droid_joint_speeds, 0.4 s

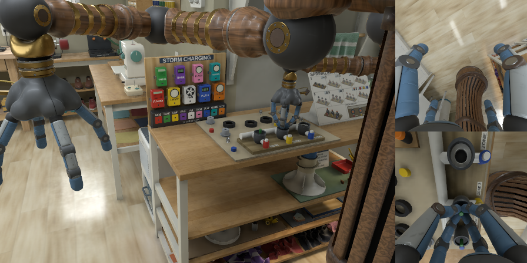R joints 86 68 -107 127 62 -91 -71, 475 -387 98, 0 0 -100, -43 90 0, 7, tips 0 -13 179, 13 0 180, 0 13 179, -13 0 179. L joints -5 88 84 123 -92 -96 61, 375 624 327, -1 0 -100, 100 -1 -1, 195, tips 0 110 179, 110 0 179, 0 -110 179, -110 0 179. Torso joints 377. Camera -231 768 639, 68 -60 -41, -66 -75 0

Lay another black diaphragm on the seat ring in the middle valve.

[0.00, 0.00, 0.00, 0.00, 0.00, 0.00, 0.00, 1.00, 0.000, -0.016, 0.009, 0.026, 0.001, 0.015, -0.002, 0.023, 0.014, -0.023, 0.000, 0.013, 0.00, 0.00, 0.00, 0.00, 0.00, 0.00, 0.00, 0.00, 0.000, 0.000, 0.000, 0.000, 0.000, 0.000, 0.000, 0.000, 0.000, 0.000, 0.000, 0.000, 0.000]
